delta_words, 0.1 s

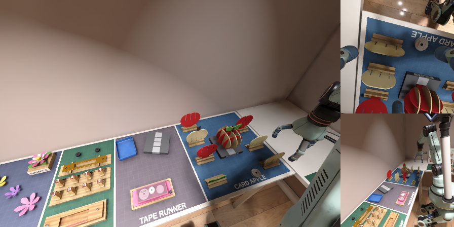R 505 485 326, 0 100 0, -100 0 -1, 114, tips 0 -66 147, 56 32 147, -56 32 147. Base. Camera 689, 0 68 74, 100 0 0

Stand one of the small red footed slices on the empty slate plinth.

R left 6 down 5 away 32 cw 10 close 16t500506500i490494500m510494500 B500500500
